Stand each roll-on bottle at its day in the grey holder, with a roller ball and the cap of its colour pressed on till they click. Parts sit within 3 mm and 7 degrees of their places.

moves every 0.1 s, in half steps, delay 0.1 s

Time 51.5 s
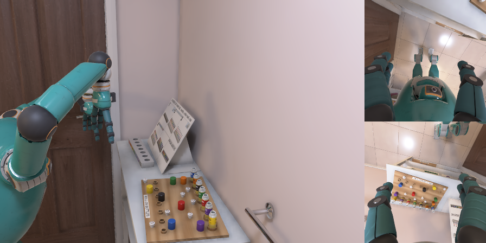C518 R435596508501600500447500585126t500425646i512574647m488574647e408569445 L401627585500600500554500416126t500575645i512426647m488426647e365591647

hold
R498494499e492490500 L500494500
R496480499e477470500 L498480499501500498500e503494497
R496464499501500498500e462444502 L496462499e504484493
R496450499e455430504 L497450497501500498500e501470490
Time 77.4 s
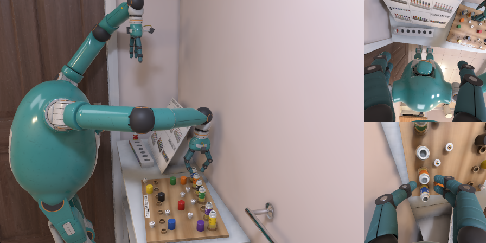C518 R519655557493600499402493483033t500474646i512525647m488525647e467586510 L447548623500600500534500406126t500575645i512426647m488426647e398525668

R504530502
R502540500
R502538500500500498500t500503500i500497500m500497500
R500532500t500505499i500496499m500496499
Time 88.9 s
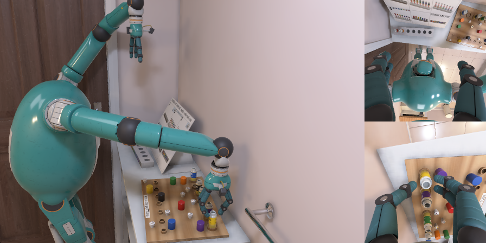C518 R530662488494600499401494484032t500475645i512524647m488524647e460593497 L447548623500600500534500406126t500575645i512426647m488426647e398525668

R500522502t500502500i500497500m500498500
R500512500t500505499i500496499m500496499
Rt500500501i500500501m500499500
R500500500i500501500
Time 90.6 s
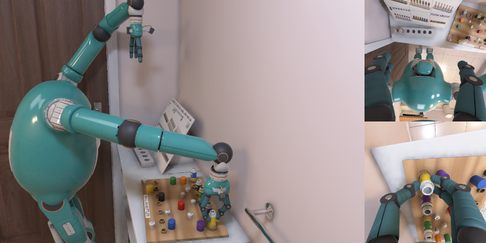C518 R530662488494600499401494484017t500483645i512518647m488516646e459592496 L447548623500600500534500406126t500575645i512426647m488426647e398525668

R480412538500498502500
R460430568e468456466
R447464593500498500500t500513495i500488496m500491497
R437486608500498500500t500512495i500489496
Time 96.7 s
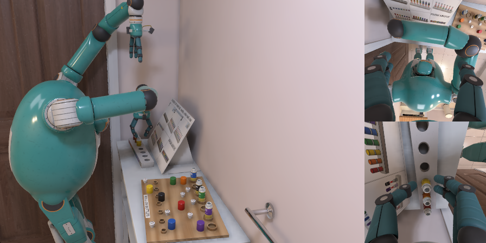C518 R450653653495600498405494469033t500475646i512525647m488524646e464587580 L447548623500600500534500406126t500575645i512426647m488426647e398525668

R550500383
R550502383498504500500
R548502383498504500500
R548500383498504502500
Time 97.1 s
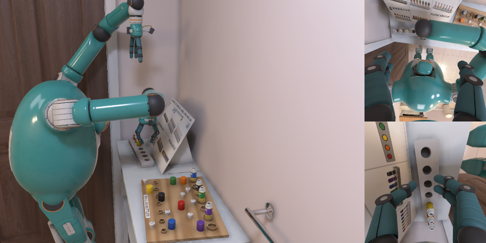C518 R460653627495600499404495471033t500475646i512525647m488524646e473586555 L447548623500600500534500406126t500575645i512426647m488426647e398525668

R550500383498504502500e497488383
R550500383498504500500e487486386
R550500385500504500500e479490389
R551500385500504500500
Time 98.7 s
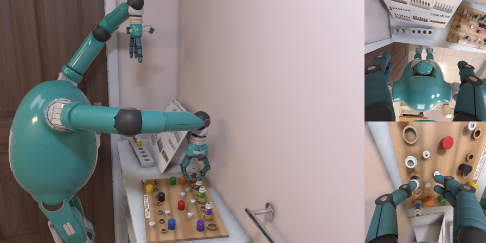C518 R517653536493600500402493483033t500475646i512525647m488524646e459584496 L447548623500600500534500406126t500575645i512426647m488426647e398525668

R523508474
R509504489
hold
hold
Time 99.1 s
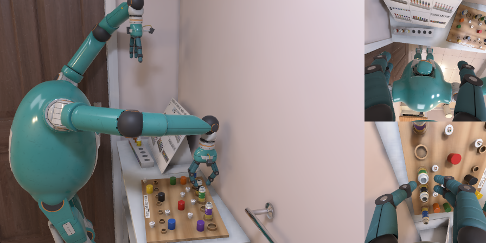C518 R522654529494600499402494483033t500475646i512525647m488524646e460586498 L447548623500600500534500406126t500575645i512426647m488426647e398525668

hold
R504516502
R506530503
R504540500
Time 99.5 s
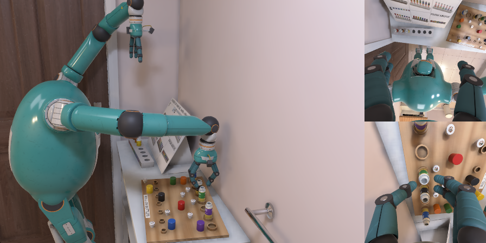C518 R523656529494600499402494483033t500475646i512525647m488524646e460586498 L447548623500600500534500406126t500575645i512426647m488426647e398525668

R502540500t500503500i500497500m500497500
R500534500t500505499i500496499m500497499
R500522500t500502500i500497500m500498500
R500510500t500505498i500496499m500496499
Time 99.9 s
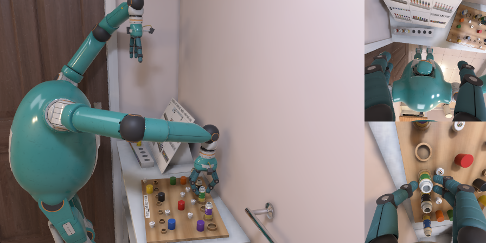C518 R523664529494600499402494483027t500478645i512522646m488522646e461590499 L447548623500600500534500406126t500575645i512426647m488426647e398525668

R500504500t500499500i500500501m500499500
Ri500501500
Rt500502501i500497500m500498501
Ri500495500m500497501
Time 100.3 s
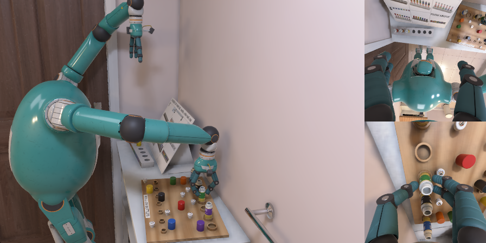C518 R523665529494600499402494483026t500478645i512521647m488521646e461591499 L447548623500600500534500406126t500575645i512426647m488426647e398525668

Rt500504500i500495500m500496500
Rt500505500i500495500m500495500
Rt500499500i500500499m500495500
Rt500503499i500497499m500498499
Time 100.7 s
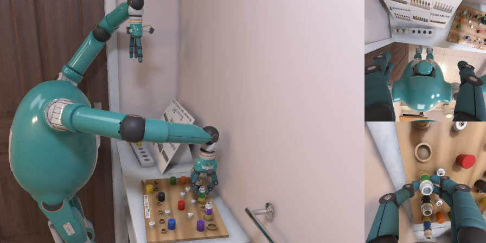C518 R523665529494600499402494483020t500481646i512517647m488517647e461590499 L447548623500600500534500406126t500575645i512426647m488426647e398525668

Rt500509496i500493497m500495497
Rt500516494i500489496m500491496
Rt500512495i500491497m500493497
R500496500m500492498
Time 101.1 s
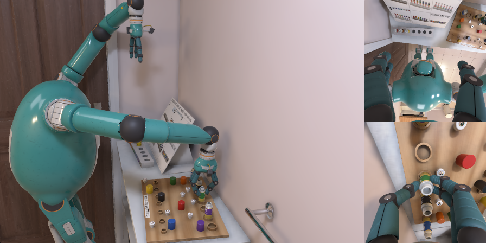C518 R523665529494600499402494483017t500482645i512517646m488516646e461591499 L447548623500600500534500406126t500575645i512426647m488426647e398525668

R500480500t500511496i500491497
R498458502i500490497m500492497
R488430513t500512496m500491497
R472414529500498500500
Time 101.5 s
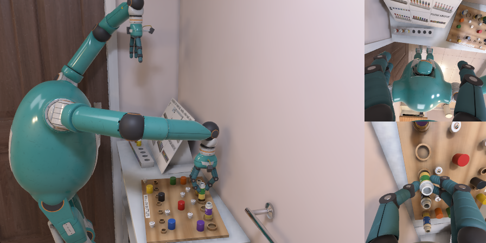C518 R523659529494600499402494484017t500482645i512516646m488516646e461589498 L447548623500600500534500406126t500575645i512426647m488426647e398525668

R449428555t500513495
R429460578498496502500i500489497e491470495
R417484589t500515494i500488496m500490496e496478502
R413496595500496502500m500489496
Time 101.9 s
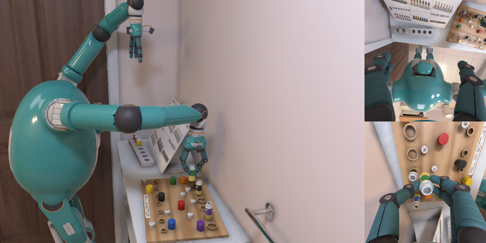C518 R511646543494600498402494481017t500482645i512516647m488516646e458581496 L447548623500600500534500406126t500575645i512426647m488426647e398525668

R411500594502496502500
R412500597502496502500
R414500597500496500500
R418500599500494500500
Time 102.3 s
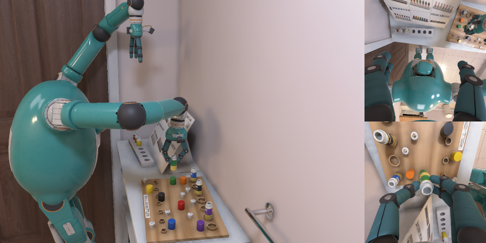C518 R490646566494600498403494478017t500483645i512516647m488516646e461580501 L447548623500600500534500406126t500575645i512426647m488426647e398525668

R426500604e535498564
R433500609502496502500e537498581
R439500612500494502500e538502593
R444498616500494500500e532504604
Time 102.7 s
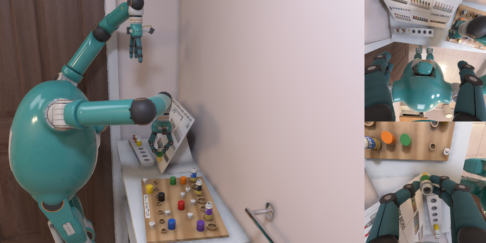C518 R476646590494600498404494474017t500483645i512516647m488516646e469580518 L447548623500600500534500406126t500575645i512426647m488426647e398525668

R448500617500496500500e527506612
R450498617502496500500e517504615
R448502617502496502500e509504618
R450500619502496500500
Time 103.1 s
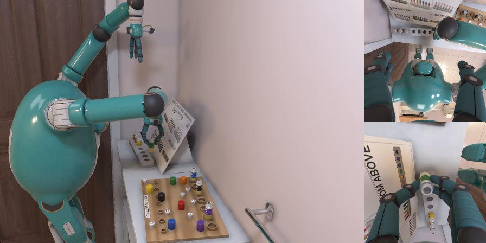C518 R466646612494600498404494472017t500483645i512516647m488516646e473581537 L447548623500600500534500406126t500575645i512426647m488426647e398525668

R450500619500496500500
R448500617500496500500
R451506609502496500500
R459516596502496498500
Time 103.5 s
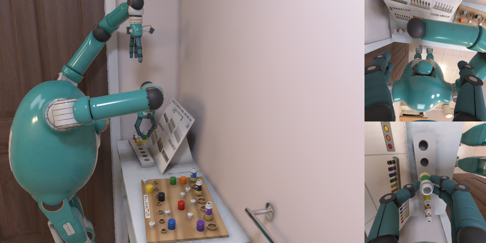C518 R455646638494600497405493469017t500483645i512516647m488516646e470581564 L447548623500600500534500406126t500575645i512426647m488426647e398525668

R472540567
R483558540502498500500
R492554517
R498536504
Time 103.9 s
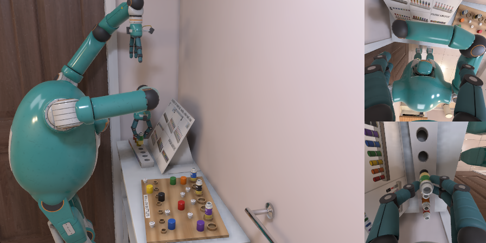C518 R449656651494600497406493467017t500483645i512516647m488516646e465587580 L447548623500600500534500406126t500575645i512426647m488426647e398525668

R500516500
hold
hold
hold
R500506500
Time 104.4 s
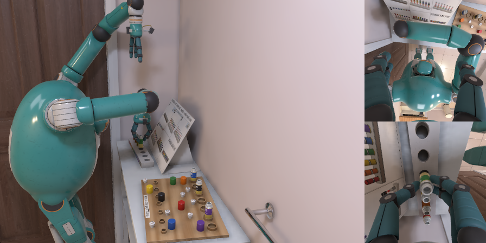C518 R449659651494600498406494467017t500483645i512516647m488516646e465589580 L447548623500600500534500406126t500575645i512426647m488426647e398525668

R500512500
R500516500
R500518500
R500522500
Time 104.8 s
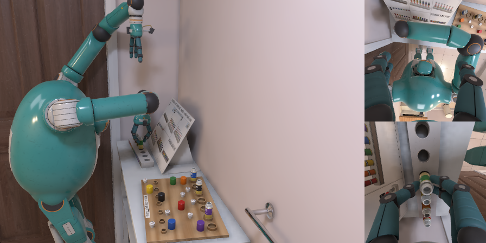C518 R449661651494600498406494467017t500483645i512516647m488516646e465591580 L447548623500600500534500406126t500575645i512426647m488426647e398525668

R500524500
R500522500
R500516500
hold
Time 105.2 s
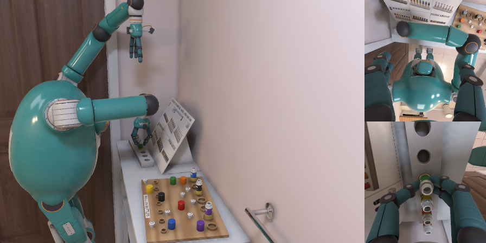C518 R449666651494600498406494467017t500483645i512516647m488516646e464593581 L447548623500600500534500406126t500575645i512426647m488426647e398525668

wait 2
Rt500511495i500490496m500492497
R500500498t500504499i500497499m500497499
Rt500499500i500501500m500501500
R502498500t500498500i500502500m500502500
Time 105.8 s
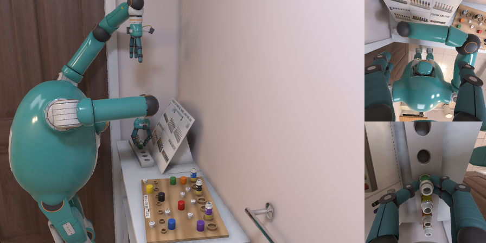C518 R449666651494600498406494467019t500481645i512517647m488517646e465594581 L447548623500600500534500406126t500575645i512426647m488426647e398525668

Rt500497500i500503500m500503500
R500494500t500496500i500504500m500504500
R500478498t500495500i500506500m500506500
R503460494
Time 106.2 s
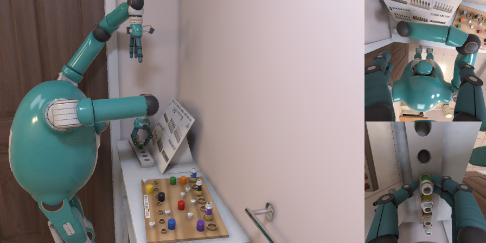C518 R450664651494600498406494467028t500477645i512522647m488521646e465592580 L447548623500600500534500406126t500575645i512426647m488426647e398525668

R511446475
R522440448500502500500
R538458418500504500500
R544482394500506500500
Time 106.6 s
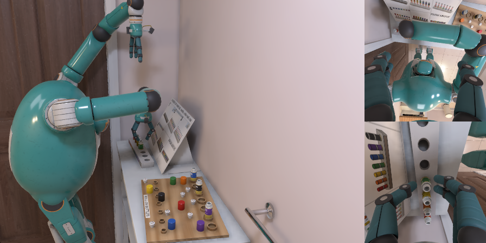C518 R453654644495600499405494468033t500475645i512524647m488524646e467587574 L447548623500600500534500406126t500575645i512426647m488426647e398525668

R550498383498506502500
R550500383498506502500
R549500385
R550500385500506500500
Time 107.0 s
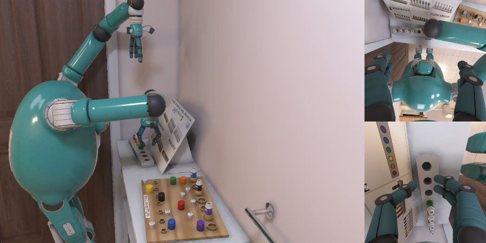C518 R463653619494600499404494472033t500475645i512525647m488524646e473584550 L447548623500600500534500406126t500575645i512426647m488426647e398525668

R552500383500508500500
R552500383498506500500
R555500388498506500500e471488398
R561500394498506500500e468488410
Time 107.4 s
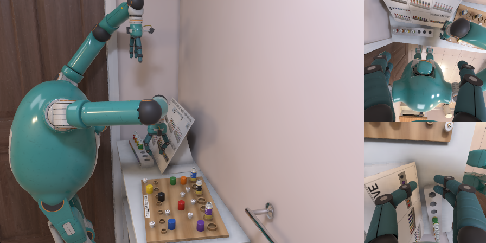C518 R474653593494600499403494476033t500475645i512525647m488524646e471583524 L447548623500600500534500406126t500575645i512426647m488426647e398525668

R579500408500506500500e474494433
R597504429500506502500
R614502455500506500500
R620500474498504498500
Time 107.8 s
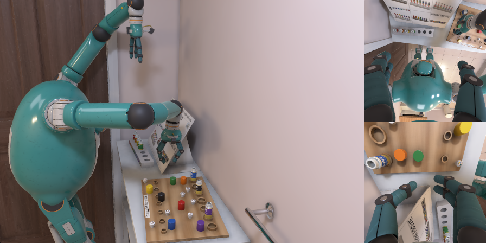C518 R496653574493600500402493481033t500475645i512525647m488524646e466583509 L447548623500600500534500406126t500575645i512426647m488426647e398525668

R606502486498504498500
R588504490
R561506495500502498500
R534508498
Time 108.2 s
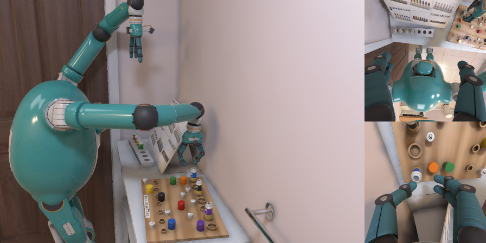C518 R514654571493600499402493483033t500475645i512525647m488524646e469585515 L447548623500600500534500406126t500575645i512426647m488426647e398525668

R514504500
R504502500
hold
hold
R502514500
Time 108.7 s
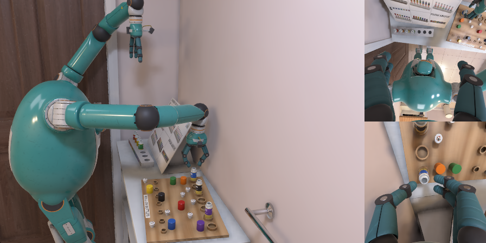C518 R516654571494600499402494484033t500475645i512525647m488524646e470587517 L447548623500600500534500406126t500575645i512426647m488426647e398525668

R504530500
R502540502
R502540502t500503500i500497500m500497500
R502532502t500504499i500497499
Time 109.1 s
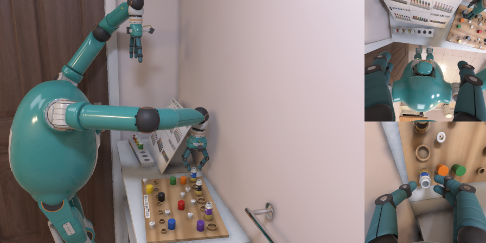C518 R517661571494600499402494484033t500475645i512525647m488524646e470590518 L447548623500600500534500406126t500575645i512426647m488426647e398525668

R500522500t500502500i500497500
R500510500t500505499i500496499m500497499
Rt500499500i500501500m500501500
Rt500499501i500500501m500500501
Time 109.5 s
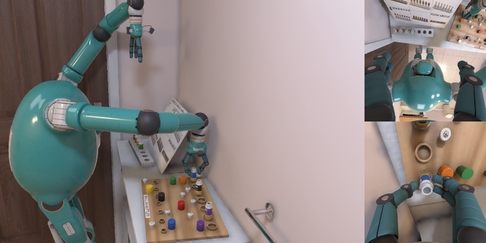C518 R517665571494600499402494484026t500478645i512521646m488521646e470592519 L447548623500600500534500406126t500575645i512426647m488426647e398525668

Rt500502501i500497501m500497501
Rm500496500
Rt500505500i500494500m500494500
Rt500505500i500494500m500495500
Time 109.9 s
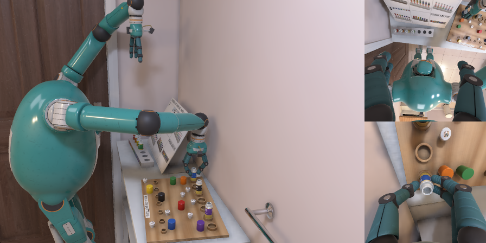C518 R517665571494600499402494484021t500480646i512519647m488519647e470592519 L447548623500600500534500406126t500575645i512426647m488426647e398525668

Rt500501500i500499500m500499500
Rt500507497i500495498m500495498
Rt500513494i500490496m500491496
Rt500517493i500487495m500488495
hold
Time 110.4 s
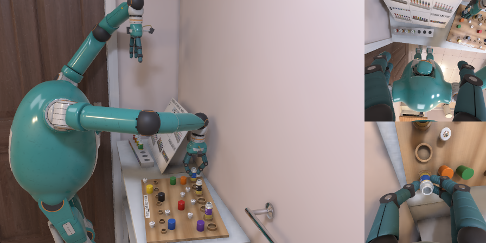C518 R517665571494600499402494484018t500482645i512517647m488517647e470592519 L447548623500600500534500406126t500575645i512426647m488426647e398525668

R500496500i500487495m500488496
R500480500
R494460501
R467448504500498500500
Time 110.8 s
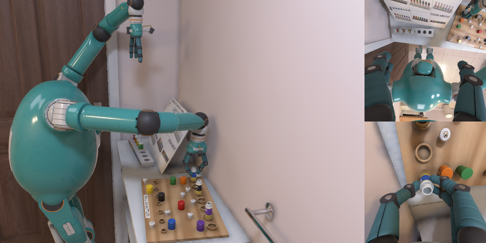C518 R517663571494600499402494484017t500483645i512517647m488516646e470591519 L447548623500600500534500406126t500575645i512426647m488426647e398525668

R435450509500496502500
R400468511500496502500e480466461
R379486518500496500500e480472463
R376496532500494500500e490484481
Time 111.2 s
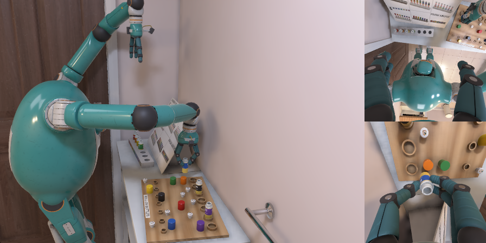C518 R501654573494600499402494481017t500483645i512516647m488516646e466583510 L447548623500600500534500406126t500575645i512426647m488426647e398525668

R381502551500492502500e505494509
R401500577500492502500
R420498599500494502500
R435500613500494502500
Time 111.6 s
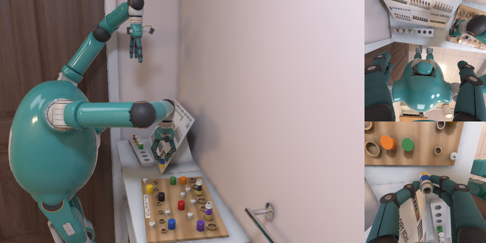C518 R480654584495600499403495477017t500483645i512516647m488516646e468582513 L447548623500600500534500406126t500575645i512426647m488426647e398525668

R444502618500492502500
R448500619500492502500
R448500619500494500500e506502622
R446498619502494500500e496500622
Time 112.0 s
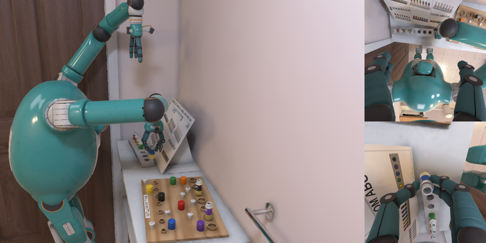C518 R467654609494600498404493472017t500483645i512516647m488516646e473585537 L447548623500600500534500406126t500575645i512426647m488426647e398525668

R449500615502494500500
R454510599
R465518578500496500500
R479524546
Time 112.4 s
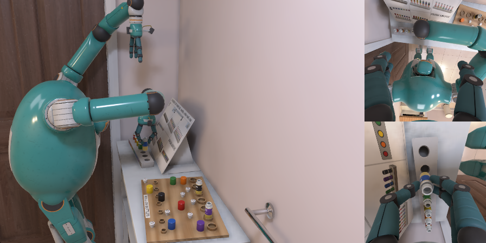C518 R456654633494600497405493468017t500483645i512516647m488516646e471586562 L447548623500600500534500406126t500575645i512426647m488426647e398525668

R492524521
R497516506
R500506500502500498500
hold
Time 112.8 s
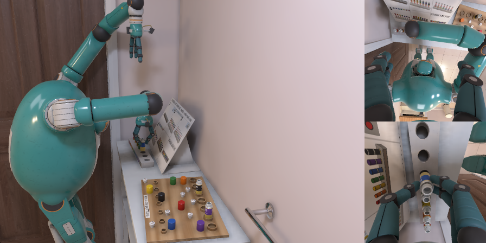C518 R453659640494600497406493467017t500483645i512516647m488516646e469589570 L447548623500600500534500406126t500575645i512426647m488426647e398525668

hold
R500504500
R500510500
R500516500
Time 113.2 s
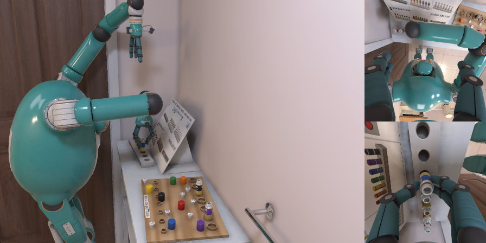C518 R454659640495600498406494467017t500483645i512516647m488516646e469589569 L447548623500600500534500406126t500575645i512426647m488426647e398525668

R500520500
R500524500
R500524500
R500520500
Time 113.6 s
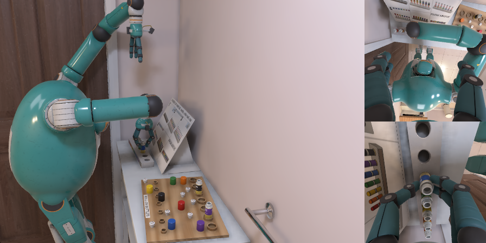C518 R454663640495600498406494467017t500483645i512516647m488516646e469591570 L447548623500600500534500406126t500575645i512426647m488426647e398525668

R500514500
R500508500
hold
hold
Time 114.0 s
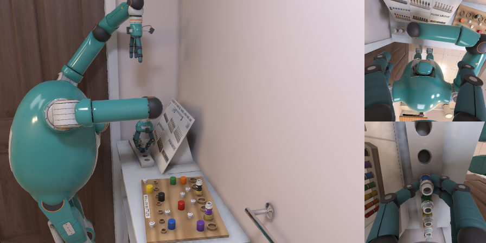C518 R454666640495600498406494467016t500483645i512516647m488516646e469593570 L447548623500600500534500406126t500575645i512426647m488426647e398525668

R500502500t500512496i500490497m500491497
Rt500504499i500497499m500497499
R500500500t500499500i500501500m500501500
Rt500498500i500502500m500502500
R500498500t500497500i500503500m500503500
R500494500t500496500i500504500m500504500
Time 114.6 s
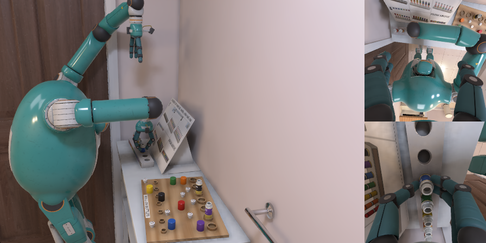C518 R454666640495600498406494467022t500480646i512519647m488519647e469593570 L447548623500600500534500406126t500575645i512426647m488426647e398525668

R502478500t500494500i500506500m500506500
R503460494
R511444473
R524440448500502502500m500501500
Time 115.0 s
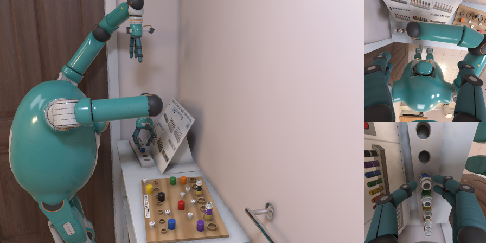C518 R454660639495600498406494467032t500475646i512524647m488524647e469590569 L447548623500600500534500406126t500575645i512426647m488426647e398525668

R538458418500504502500
R546484395500504500500
R552498383
R552500383500504500500
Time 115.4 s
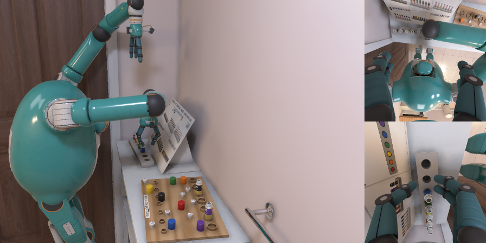C518 R464653617494600499405494469033t500474646i512525647m488524647e473584545 L447548623500600500534500406126t500575645i512426647m488426647e398525668

R552500383
R552500383498504502500
R553500385498504502500e474486394
R553502385500504500500
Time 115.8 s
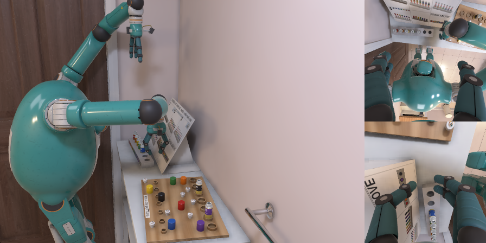C518 R474653594494600498404494472033t500474646i512525647m488524647e471584525 L447548623500600500534500406126t500575645i512426647m488426647e398525668

R555500388500506500500
R559500388498506500500
R565500391498504500500
R567502391500504500500
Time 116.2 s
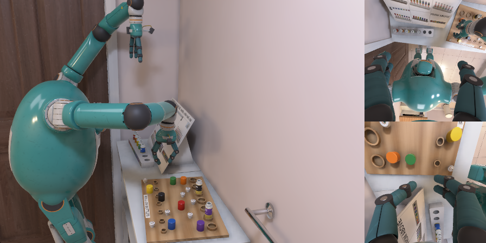C518 R488653567494600499403494476033t500474646i512525647m488524647e461581501 L447548623500600500534500406126t500575645i512426647m488426647e398525668

R569502393500506500500
R569500393
R569500393498504500500e475492471
R571500393498504500500
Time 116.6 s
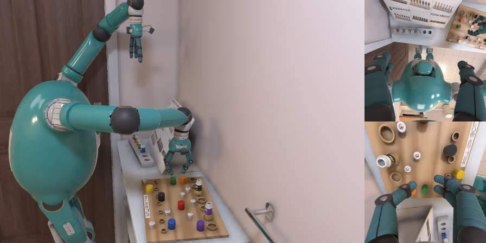C518 R500653546493600499403493478033t500474646i512525647m488524647e456581493 L447548623500600500534500406126t500575645i512426647m488426647e398525668

R571500393500504498500
R569502393500504498500
R571502393498504498500
R568502397498504500500
